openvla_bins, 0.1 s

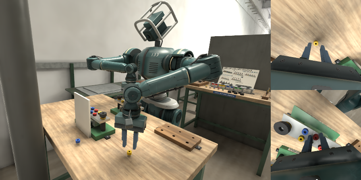R -34 72 936, -4 97 25, 100 5 -1, 26. L -22 212 569, -5 97 25, -96 -11 26, 31. Base. Camera 402, 5 -97 -25

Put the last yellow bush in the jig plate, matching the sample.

128 128 128 128 128 128 60 128 134 129 128 128 128 71 128 128 128
